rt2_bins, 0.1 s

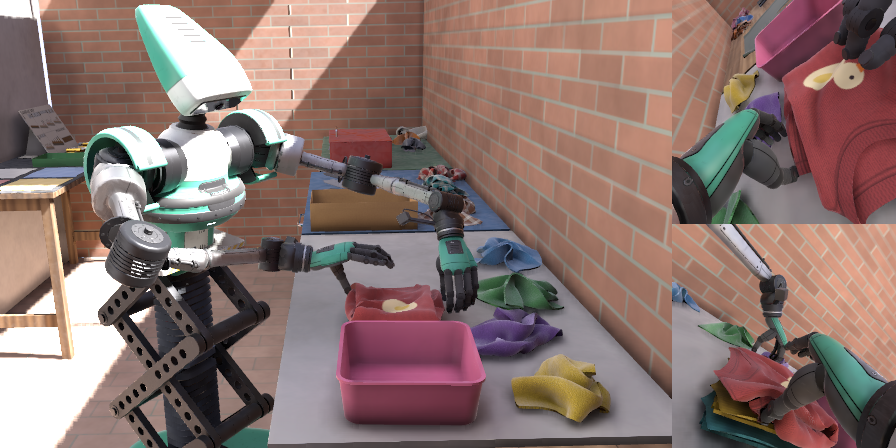R 498 67 96, 60 37 -71, 60 37 71, 96, tips 15 -12 123, 21 104 125, 4 106 126, -13 107 122, -28 104 103. L 644 159 44, -1 0 -100, -63 78 1, 50, tips 15 -14 124, 21 -80 125, 4 -80 125, -12 -80 122, -28 -82 109. Base. Camera 1214 -1101 600, -55 79 -27, 83 56 -2

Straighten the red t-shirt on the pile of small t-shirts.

0 128 128 128 128 128 128 0 128 128 128 128 128 128 128 128 128 128 128 128 128 128 128 126 126 129 128 128 128 121 128 128 128 128 128 128 128 128 128 128 128 128 128 128 128 128 128 128
